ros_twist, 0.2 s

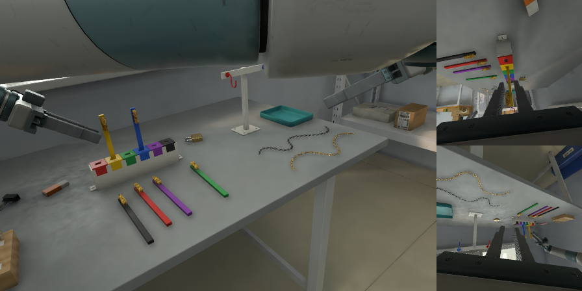R 498 191 181, 22 83 -50, -90 37 22, 26. L 451 757 140, 50 -60 -62, 77 64 0, 26. Camera -113 369 369, 90 13 -42, 10 -99 -9

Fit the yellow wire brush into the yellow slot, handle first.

right_twist: {linear: {x: 0.000, y: 0.000, z: 0.000}, angular: {x: 0.00, y: 0.00, z: 0.00}}
right_gripper: {position: 0.026}
left_twist: {linear: {x: -0.065, y: 0.080, z: 0.147}, angular: {x: 0.00, y: 0.00, z: 0.00}}
left_gripper: {position: 0.057}
